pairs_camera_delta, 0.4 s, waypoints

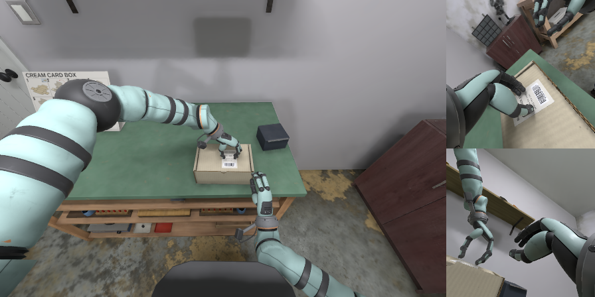R 99 97 527, -21 -60 78, 20 -80 -56, 16, tips 13 25 104, 18 54 105, 4 53 105. L 25 31 642, 0 72 69, -100 5 -5, 31, tips 13 -17 104, 18 -60 105, 4 -62 106. Base. Head 1 44. Camera 1427, 0 -67 -74

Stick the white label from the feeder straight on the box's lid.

R: position x=+0 y=+0 z=+0 grip=+1 thumb thumb_x=+0 thumb_y=+0 thumb_z=+0 index index_x=+0 index_y=+0 index_z=+0 middle middle_x=+0 middle_y=+0 middle_z=+0 | L: position x=+0 y=+6 z=+9 rotation rx=+0.0 ry=+0.0 rz=-0.1 grip=-1 thumb thumb_x=+0 thumb_y=+0 thumb_z=+0 index index_x=+0 index_y=+0 index_z=+0 middle middle_x=+0 middle_y=+0 middle_z=+0 | base forward=+0 left=+0 turn_left=+0.0
